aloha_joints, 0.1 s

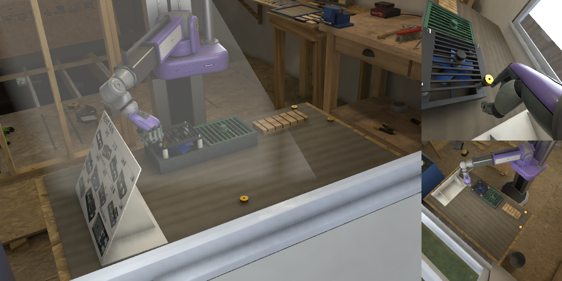R joints 31 86 178 37 -87 -93, 657 -237 126, 1 0 -100, 51 86 1, 20, tips 15 21 122, 14 75 123, 6 36 87, -9 31 78, -18 32 70. Torso joints 691. Base. Camera 2049 -363 870, -85 20 -48, 27 96 -7
[0.546, 1.504, 0.178, 0.652, -1.523, -1.626, 0.21, 0.015, 0.021, 0.122, 0.014, 0.075, 0.123, 0.006, 0.036, 0.087, -0.009, 0.031, 0.078, -0.018, 0.032, 0.070, 0.691, 0.000, 0.000, 0.000]

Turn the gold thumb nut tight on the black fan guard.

[0.553, 1.505, 0.176, 0.641, -1.561, -1.670, 0.18, 0.015, 0.021, 0.122, 0.016, 0.069, 0.122, 0.006, 0.036, 0.087, -0.008, 0.031, 0.077, -0.018, 0.032, 0.070, 0.691, 0.000, 0.000, 0.000]
